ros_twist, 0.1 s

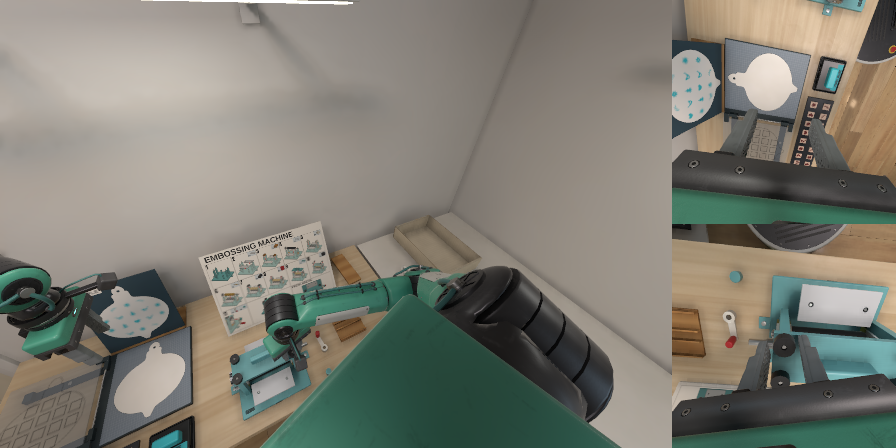R 394 -153 137, 1 0 -100, 4 100 0, 33. L 608 158 333, 0 0 -100, -95 31 0, 59. Base. Camera 117 -58 844, 54 -52 -66, -69 -73 0

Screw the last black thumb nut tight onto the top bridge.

right_twist: {linear: {x: 0.001, y: -0.003, z: -0.009}, angular: {x: 0.03, y: -0.04, z: 2.01}}
right_gripper: {position: 0.033}
left_twist: {linear: {x: 0.000, y: 0.000, z: 0.000}, angular: {x: 0.00, y: 0.00, z: 0.00}}
left_gripper: {position: 0.059}
cmd_vel: {linear: {x: 0.000, y: 0.000}, angular: {z: 0.00}}
